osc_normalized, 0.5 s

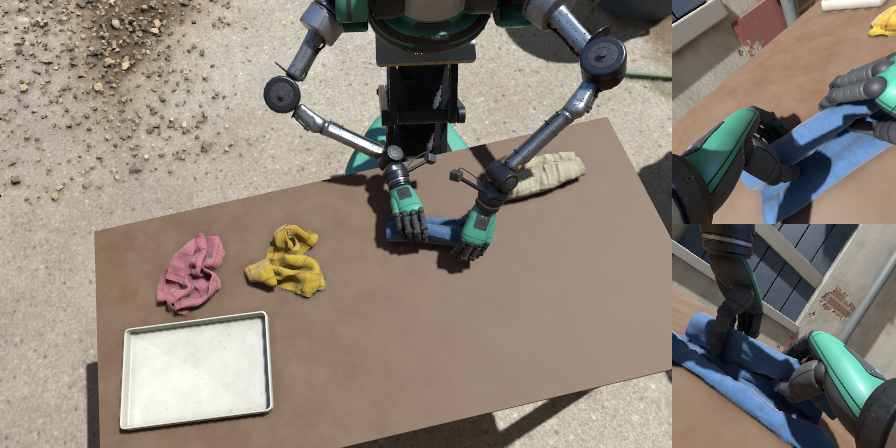R 583 -40 837, 70 23 -68, 67 12 73, 14, tips 15 30 124, 21 64 126, 4 54 124, -13 52 121, -28 54 110. L 596 55 824, -7 -24 -97, -97 24 1, 53, tips 15 -13 125, 21 -80 125, 4 -81 125, -12 -81 121, -27 -83 109. Base. Camera 1152 -166 2154, -42 -7 -91, 0 100 -7

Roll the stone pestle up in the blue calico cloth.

[0.000, 0.000, 0.000, 0.000, 0.000, 0.000, 0.99, 0.000, 0.000, 0.000, 0.000, 0.000, 0.000, 0.000, 0.000, 0.000, 0.000, 0.000, 0.000, 0.000, 0.000, 0.000, 0.001, 0.000, -0.004, 0.000, 0.000, 0.000, 0.65, 0.004, -0.051, 0.004, 0.000, 0.099, 0.001, 0.000, 0.099, 0.001, 0.000, 0.096, 0.001, 0.000, 0.096, 0.000, 0.000, 0.000, 0.000]
